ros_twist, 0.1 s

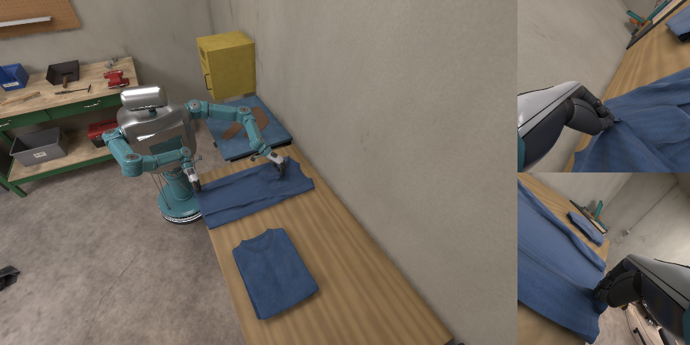R 518 25 847, 33 -6 -94, 93 -17 34, 0, tips 14 41 124, 21 45 124, 4 49 125. L 698 476 874, 34 17 -93, -84 -40 -38, 0, tips 15 -39 124, 22 -48 125, 5 -45 125. Base. Camera 1407 -153 1924, -56 37 -75, 57 82 -2

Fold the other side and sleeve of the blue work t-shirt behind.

right_twist: {linear: {x: 0.033, y: -0.009, z: -0.044}, angular: {x: -0.09, y: -0.11, z: 0.00}}
right_gripper: {position: 0.000}
right_thumb: {thumb_x: 0.000, thumb_y: 0.000, thumb_z: 0.000}
right_index: {index_x: 0.000, index_y: 0.000, index_z: 0.000}
right_middle: {middle_x: 0.000, middle_y: 0.000, middle_z: 0.000}
left_twist: {linear: {x: 0.039, y: -0.003, z: -0.066}, angular: {x: 0.03, y: -0.15, z: 0.10}}
left_gripper: {position: 0.000}
left_thumb: {thumb_x: 0.000, thumb_y: 0.000, thumb_z: 0.000}
left_index: {index_x: 0.000, index_y: 0.000, index_z: 0.000}
left_middle: {middle_x: 0.000, middle_y: 0.000, middle_z: 0.000}
cmd_vel: {linear: {x: 0.000, y: 0.000}, angular: {z: 0.00}}
